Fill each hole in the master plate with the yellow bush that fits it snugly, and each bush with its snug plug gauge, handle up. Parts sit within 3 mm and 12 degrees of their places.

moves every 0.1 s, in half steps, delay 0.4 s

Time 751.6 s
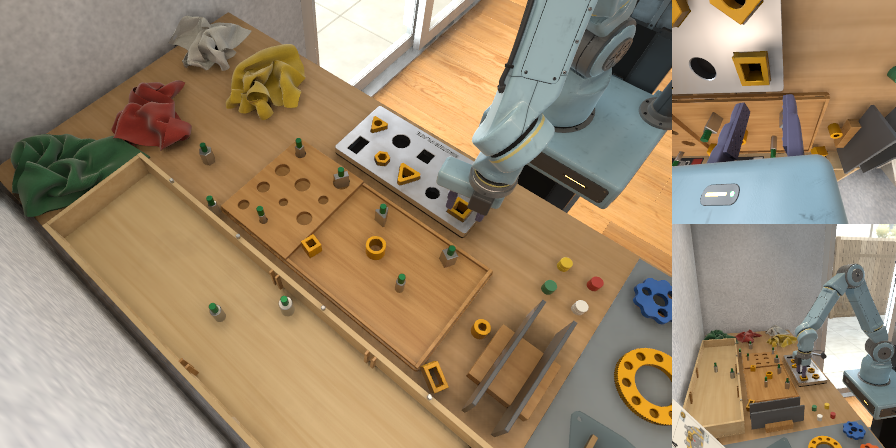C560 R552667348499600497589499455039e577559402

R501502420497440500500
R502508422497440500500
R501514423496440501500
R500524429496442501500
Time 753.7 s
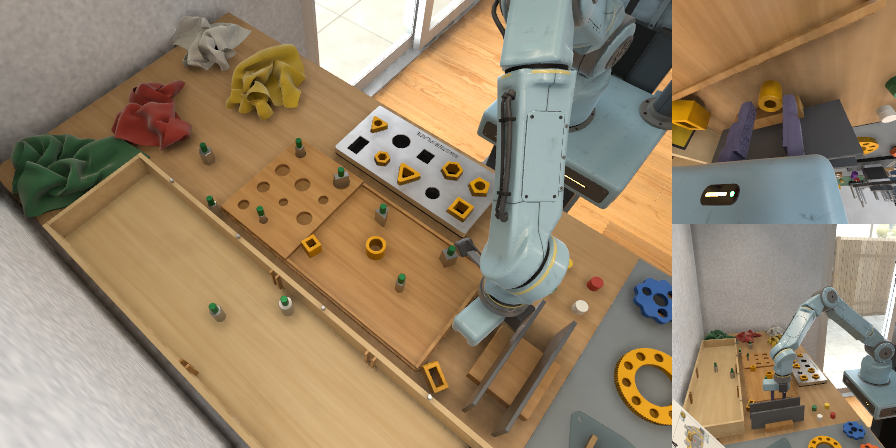C560 R553678307504600494578501563033e559584378

hold
R500496500
R500490500
R500482500
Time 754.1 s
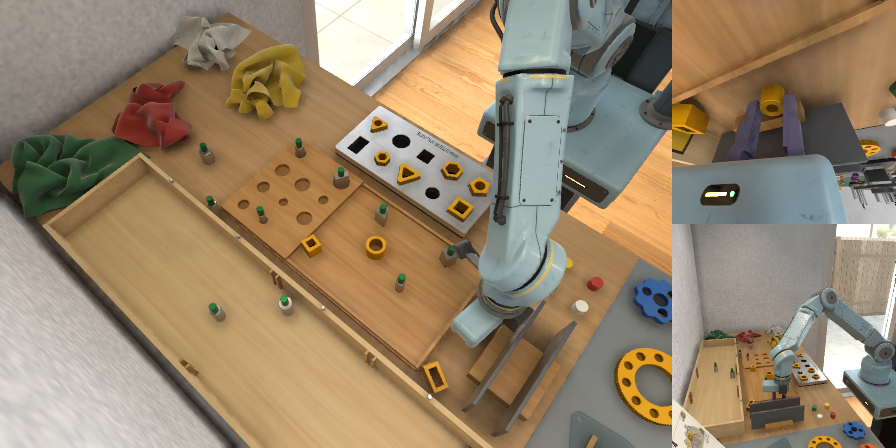C560 R553679306504600494578501563025e559585377

R500478500e499494508
R500484500
hold
hold
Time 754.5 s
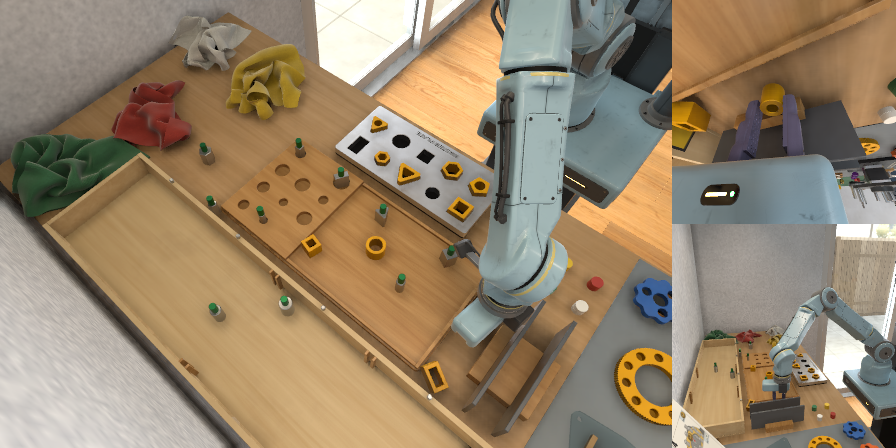C560 R553678306504600494578501563025e559584378

hold
R498480504
R497460512
R493446533
R488446555
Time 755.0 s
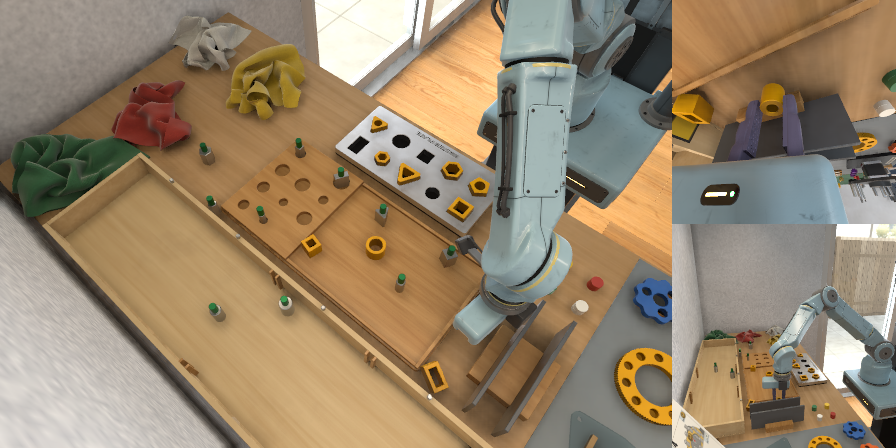C560 R553675306504600494578501563025e559583379

R483456582
R481468599
R479482606
R478492608
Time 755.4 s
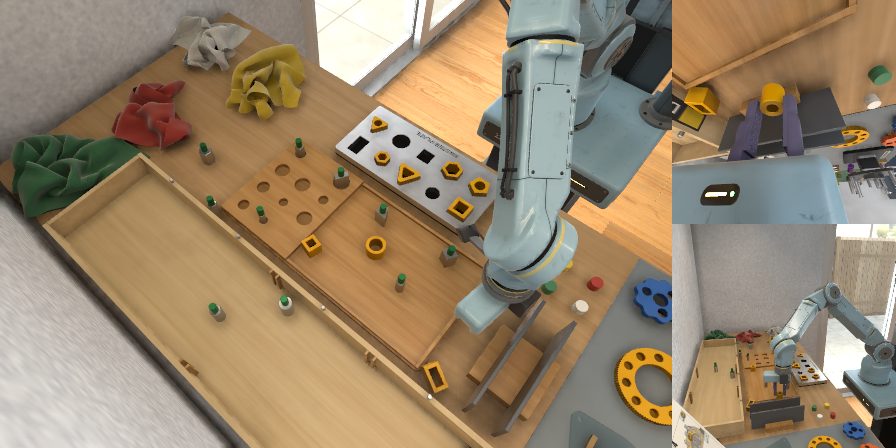C560 R552668310504600494578501563025e560578384

R477498610
R478502608
R480510607
R479518606
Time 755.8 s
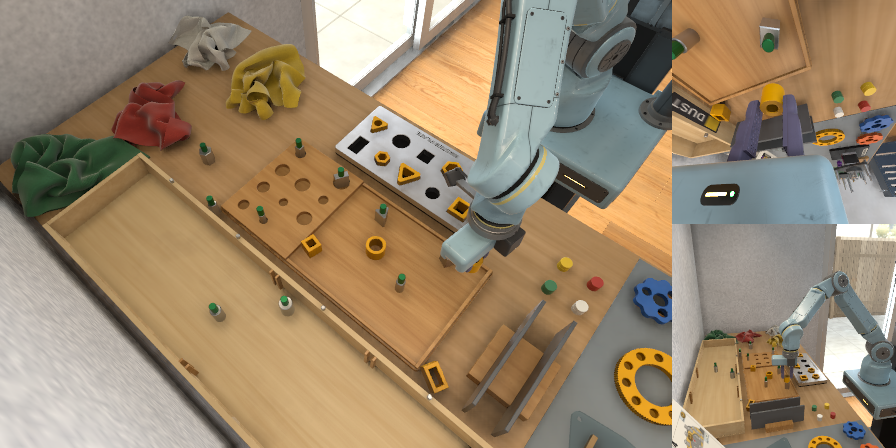C560 R548661330504600493578501562025e562567400

R482532590
R486544569
R491542540
R495532517
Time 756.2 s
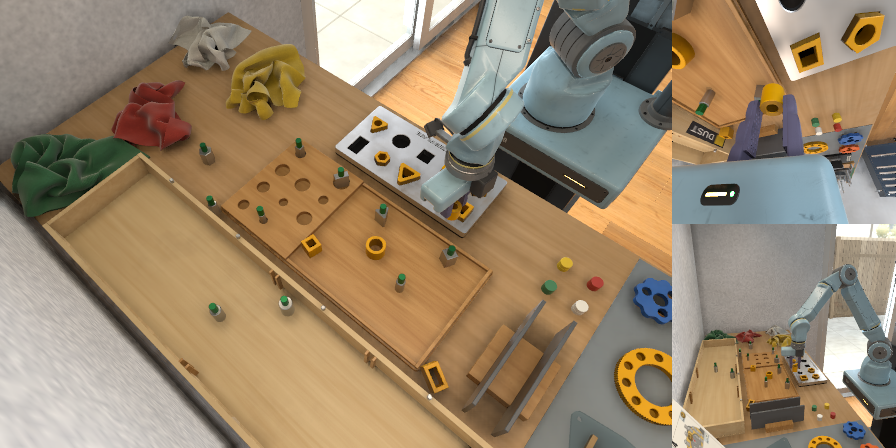C560 R543661354504600494578501563025e566560416

R500518503500500500500
R500506500
hold
hold
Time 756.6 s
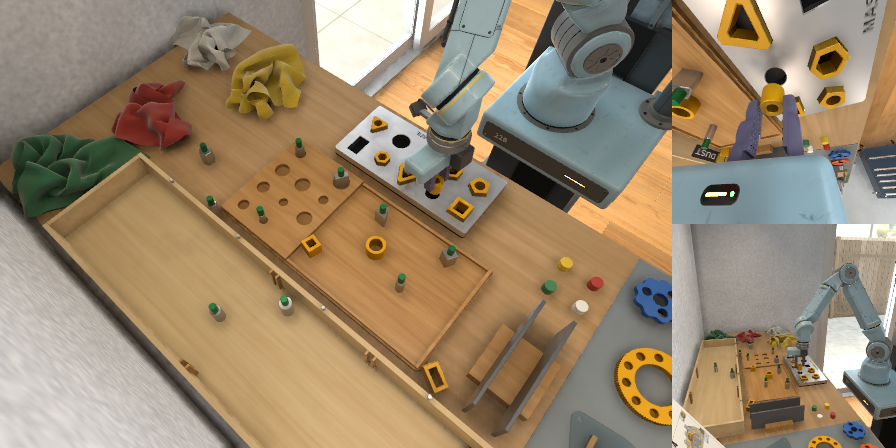C560 R540669370504600494578501562025e564560423

hold
R501504502
R501508502498500501500
R501510502
R501508502
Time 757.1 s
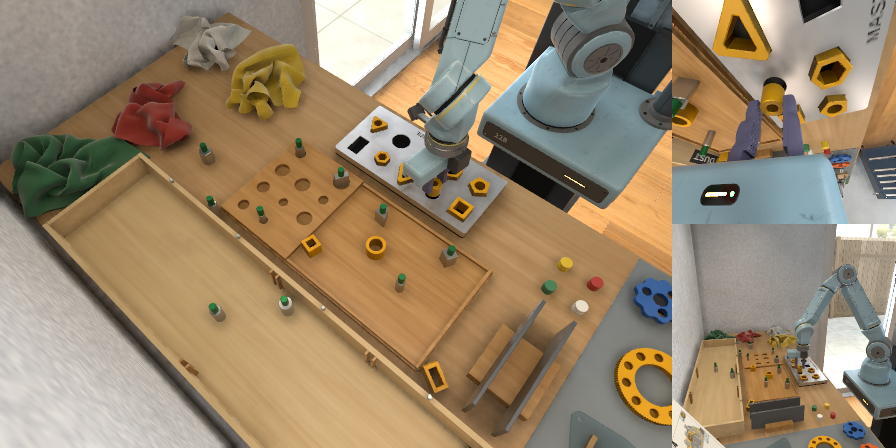C560 R540672370504600494578501562025e562561422

R500510500
R500510500
R500514500
R500518500
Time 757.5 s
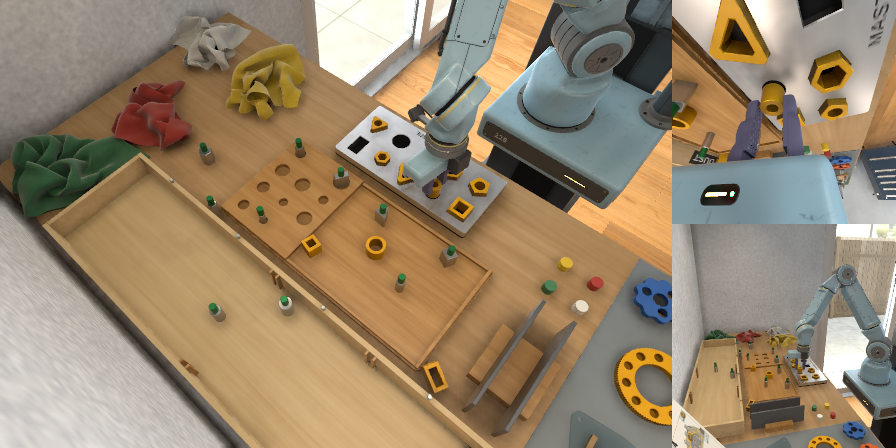C560 R540673370504600493578501562025e562562422

R500514500e488508497
R500508500e490506500
R500504500
hold
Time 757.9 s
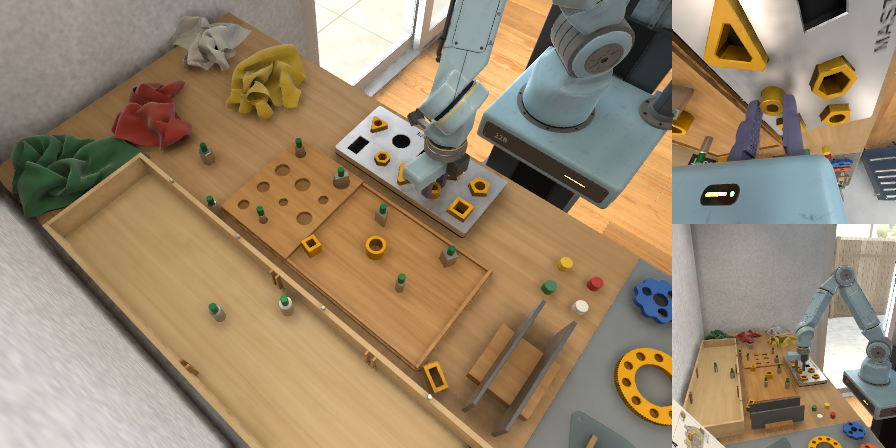C560 R540676370504600493578501562025e561563421

hold
R503502500500500500514
R503502500500500500508
R501500502
hold
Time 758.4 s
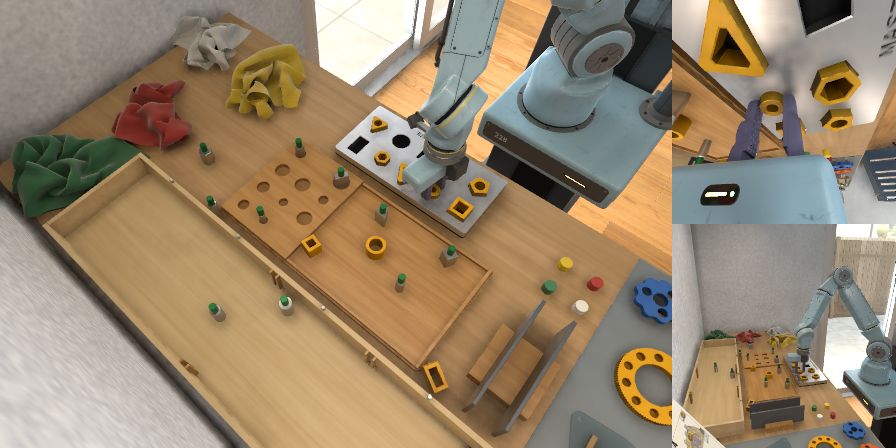C560 R540678370504600493578501562025e559564421

hold
hold
hold
hold
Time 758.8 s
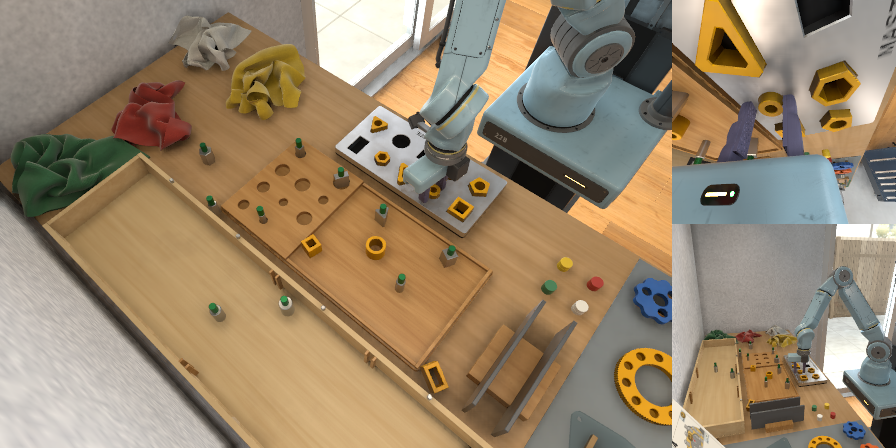C560 R540678370504600493578501562033e559564421

R500484497
R499466493
R496456472501504502500
R495454448503506500500
R494464424503508500500
R491474408503510500500
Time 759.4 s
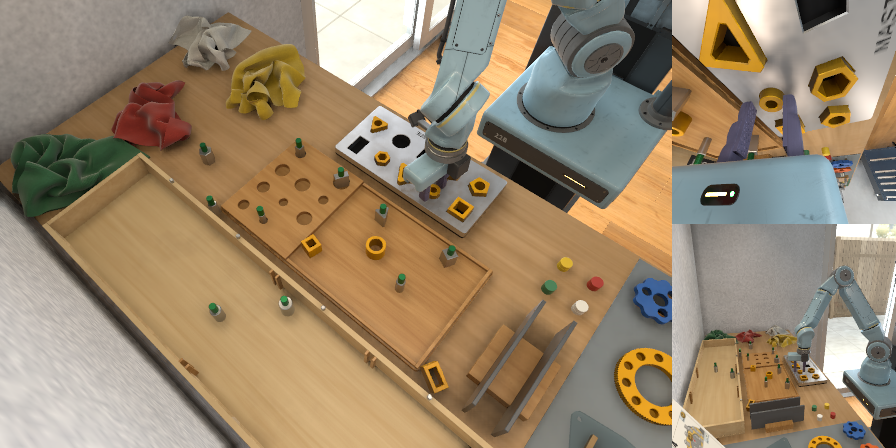C560 R540675370504600493578501563033e560563421

R490486399503510500500
R491494401503510500500
R490498399503510500500
R491500398503510500500
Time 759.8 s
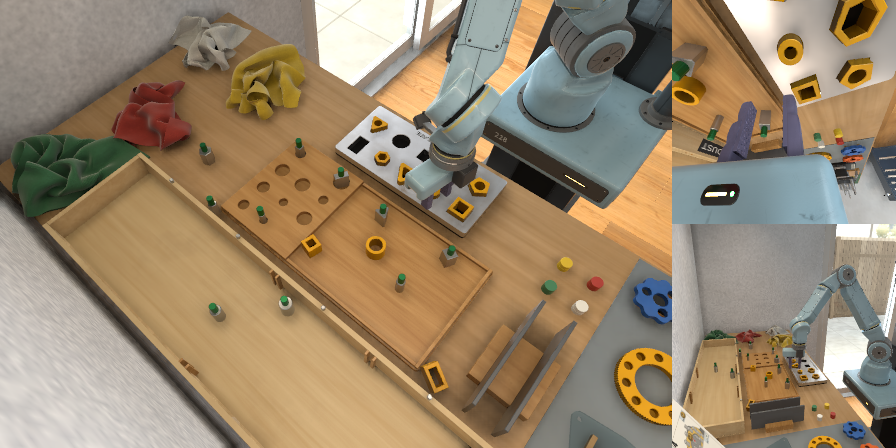C560 R539666357503600494581501558033e563562418

R490500399501512502500
R490500399501512502500
R490500399502510503500
R491502398504510502500
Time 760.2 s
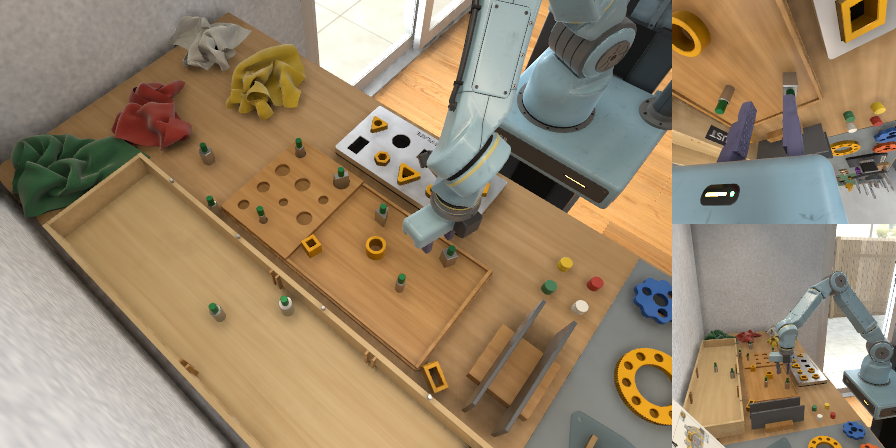C560 R537665335503600497586500552033e559569403

R491504398503510500500
R491510401501510502500
R492520412501508502500
R493528429501506502500
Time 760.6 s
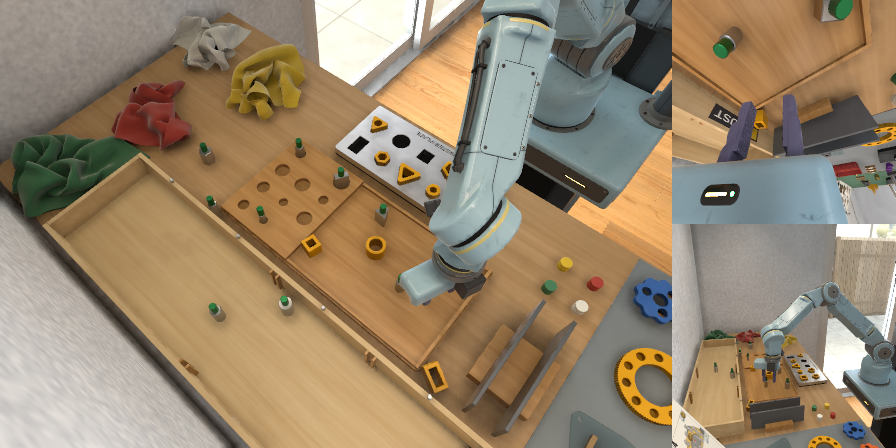C560 R535665312501600499590500544033e558579386

R494528459
R498524481
R498512497
R500506500
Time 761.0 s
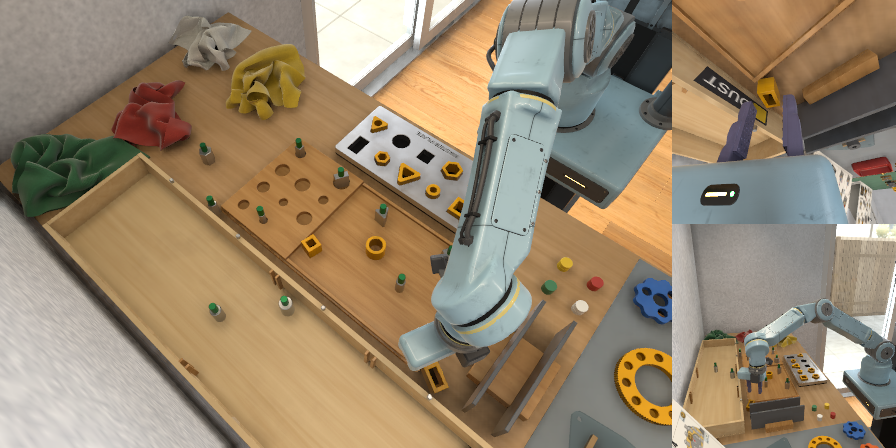C560 R533667292501600500592499538033e559595367

R500502500
hold
hold
hold
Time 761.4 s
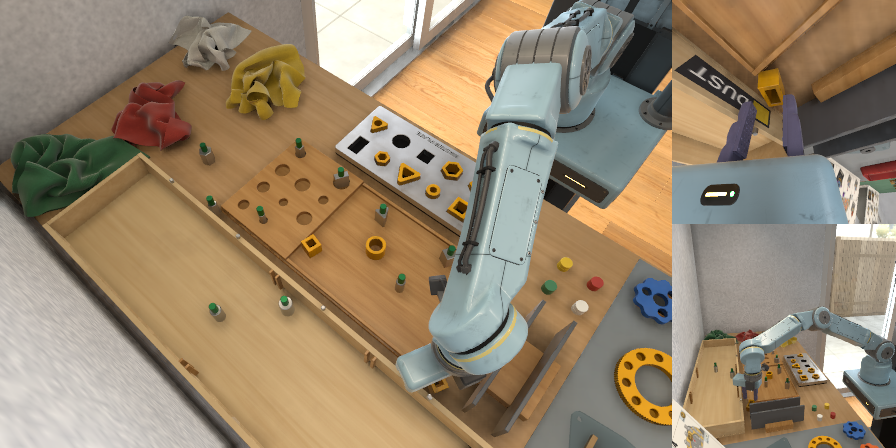C560 R533672288500600500593500537033e560602362

R498506501498502501500
R497514502
R498518501
R500520500
R500516500
R499512498497500500467
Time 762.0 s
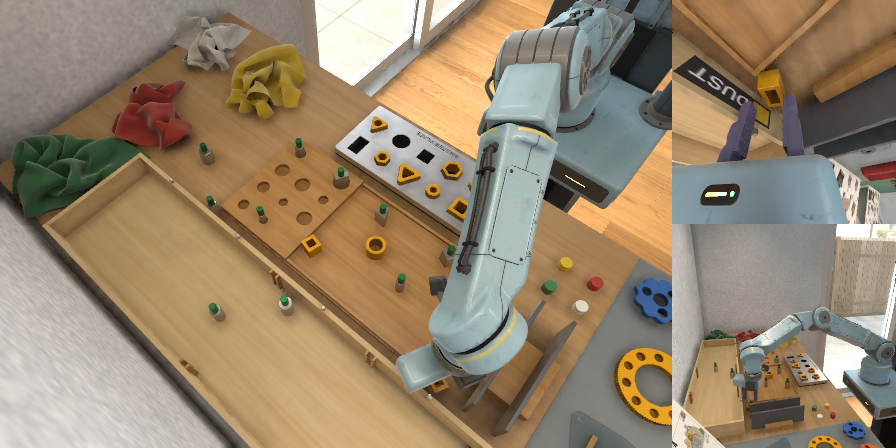C560 R533672288500600500593500537033e560602362

R499506498
R497502500500500500500
hold
R500500500
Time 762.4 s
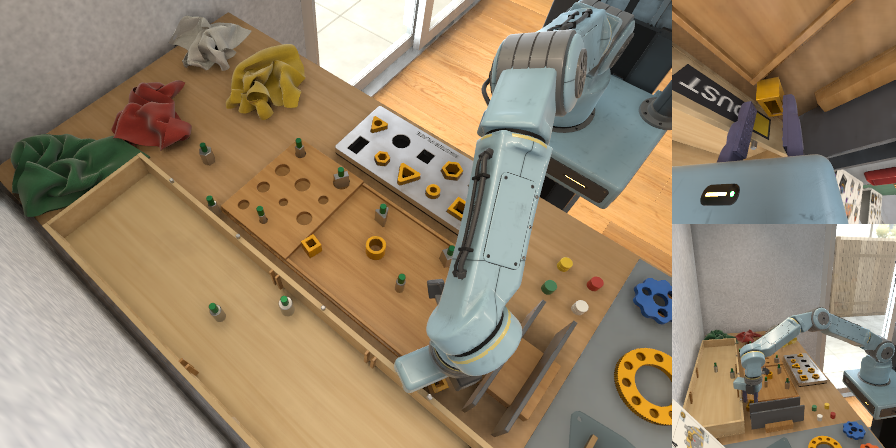C560 R532676288500600500593500537033e559603362

R500494500
R500488500
R500482500
R500478500
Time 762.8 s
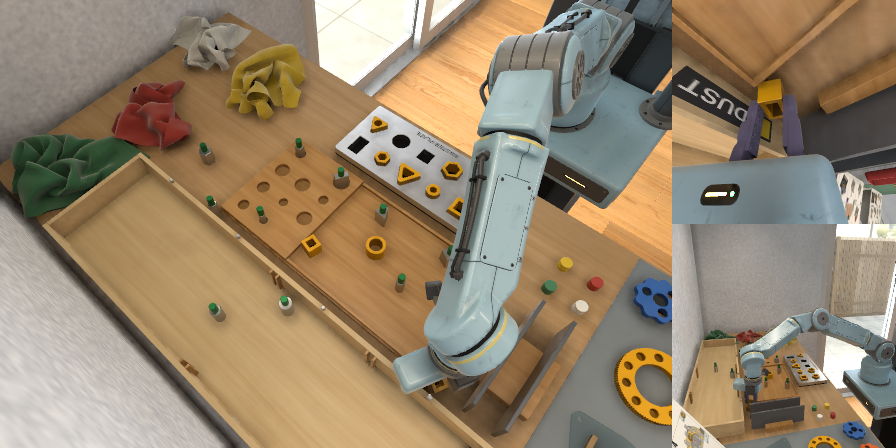C560 R532677288500600499593501537023e559604362

R500484500
hold
hold
R498482504500502500500e495494509
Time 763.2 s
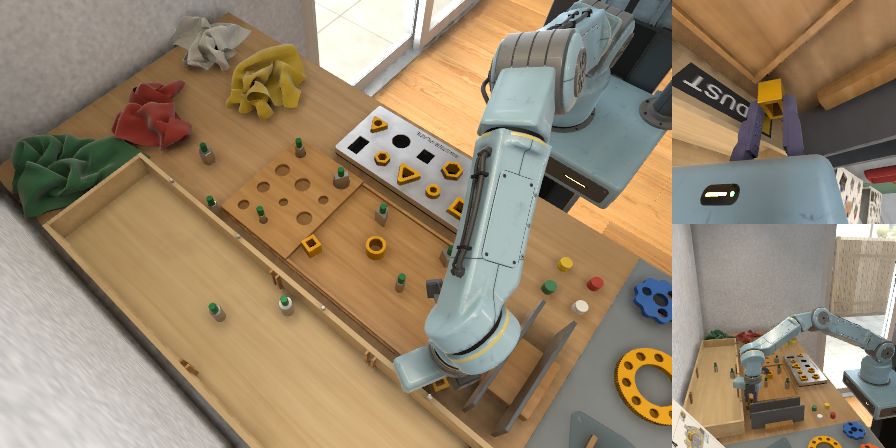C560 R532675288500600499593501537023e559603362

R497462512500504500500
R491450537497512500500
R487450561496518501500
R481460583494524499500
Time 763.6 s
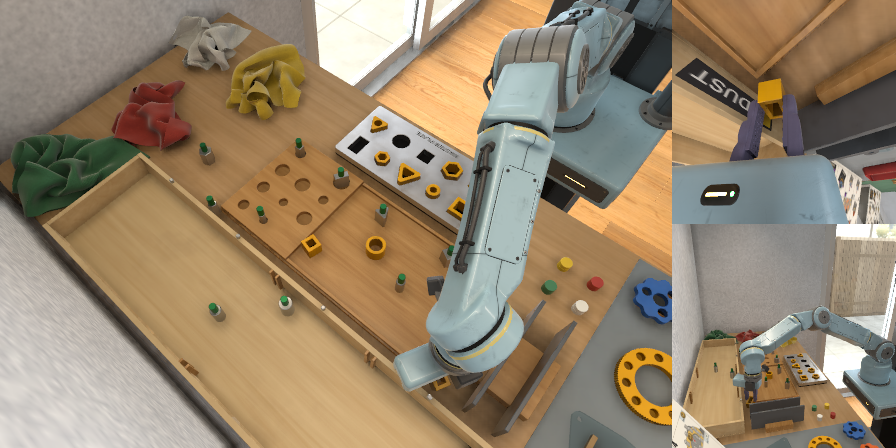C560 R532673288500600499593501537023e559602362

R480472597494528499500
R477484604493530501500
R477492604493530501500
R476496605494530499500
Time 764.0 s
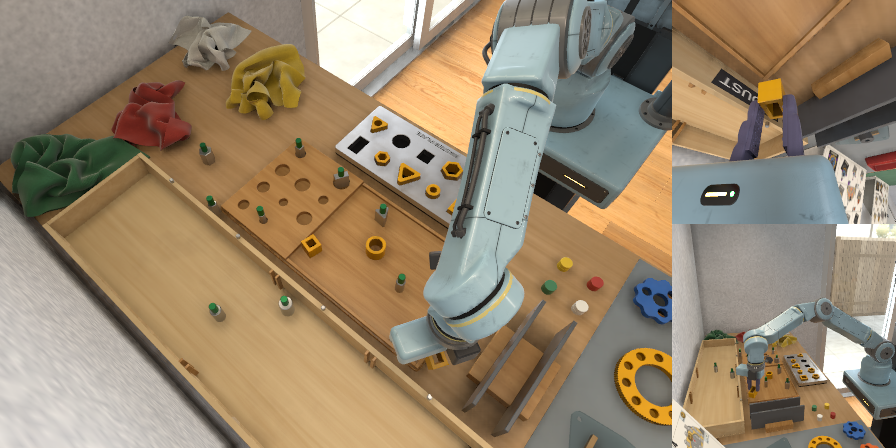C560 R530663296499600497596502529023e558592371

R476498605494530499500
R476498605493530501500
R476500605494530502500
R476500605496530501500
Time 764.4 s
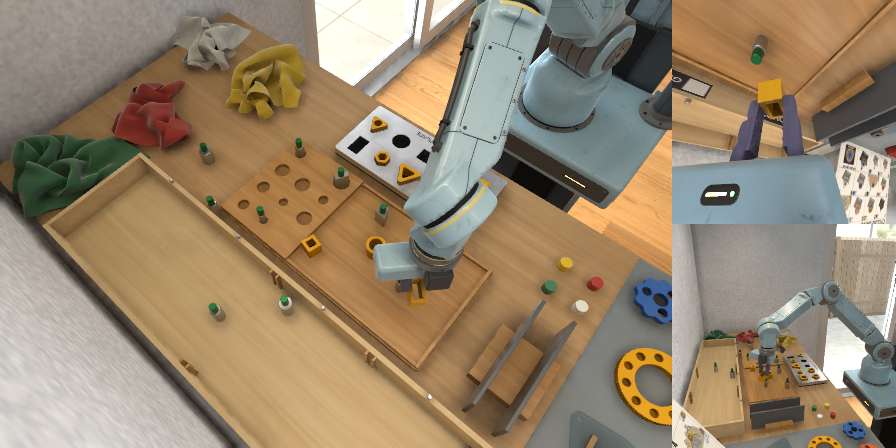C560 R525659318498600492600503506023e557577390

R476500605494528499500
R474500607494530499500
R476500605493530501500
R477500604493528501500
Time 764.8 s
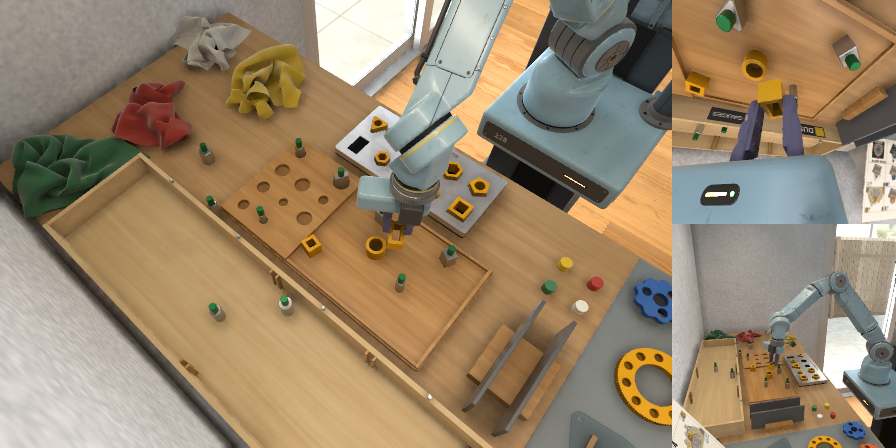C560 R520659341495599487598503483023e560567406

R476502605494530499500
R476510605494530499500
R476520600493528501500
R480534584496524501500
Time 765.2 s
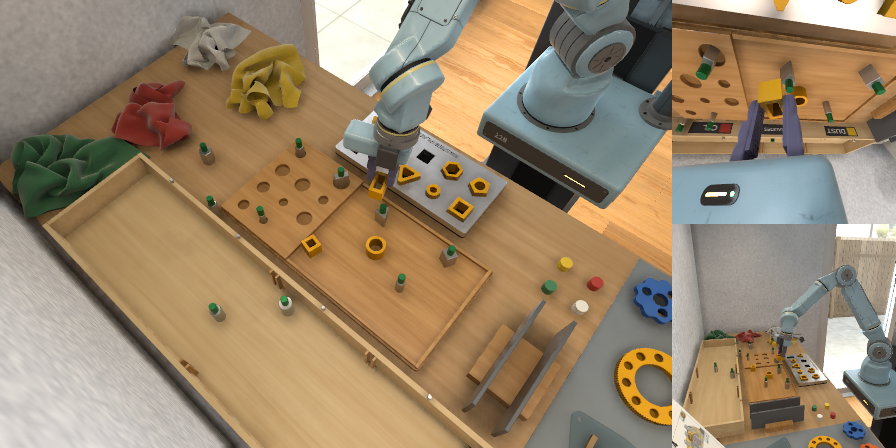C560 R514659365491598484592502461023e564561419

R485544565497518500500
R491542537498510501500
R497530515
R500516503
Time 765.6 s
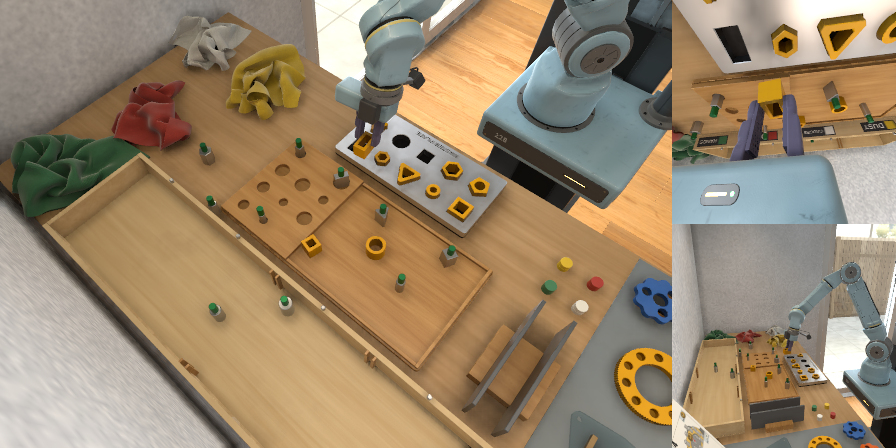C560 R509662388487597481581499441023e566558431

R500506500
hold
hold
R500500500
